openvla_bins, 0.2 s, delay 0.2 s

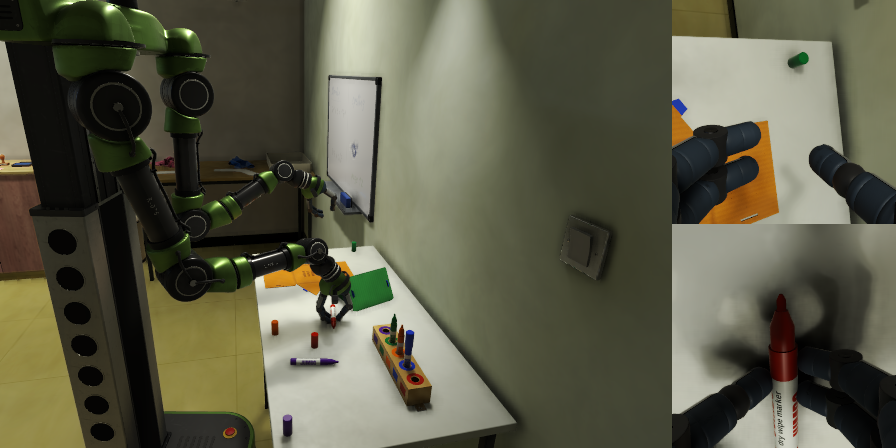R -7 276 1243, -4 90 43, -100 0 -10, 13, tips 0 -15 145, 12 16 146, -12 14 147. L -37 -51 1551, 38 68 63, 91 -38 -14, 29, tips 0 24 145, 12 -22 146, -12 -22 146. Base. Camera 1458, 3 -94 -34

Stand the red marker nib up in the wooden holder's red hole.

129 117 123 133 131 135 0 128 127 129 128 128 128 128 128 128 128 128 128 128 128 128 59 128 128 128 128 128 128 128 128 128 128 128 128
